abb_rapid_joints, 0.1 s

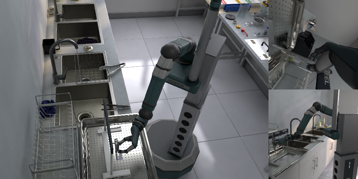R joints -89 60 90 -49 -73, 104 745 216, 59 74 -33, -75 65 11, 17, tips 15 29 125, 25 59 126, 6 63 125. Torso joints 772. Base. Camera -249 1372 1376, 30 -64 -71, -87 -49 7
MoveAbsJ [-88.8,59.6,90.3,-48.7,-73.1], vmax, fine, tool0;
g_MoveTo 17.2;
Set_thumb [14.9,28.9,125.0];
Set_index [24.6,59.1,125.7];
Set_middle [6.4,63.1,124.7];
Set_torso [771.9];
Set_base [0.0,0.0,0.0];

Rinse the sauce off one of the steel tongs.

MoveAbsJ [-88.8,61.2,89.4,-49.7,-72.7], vmax, fine, tool0;
g_MoveTo 1.7;
Set_thumb [15.7,32.0,124.5];
Set_index [23.6,55.9,125.1];
Set_middle [6.4,62.2,125.4];
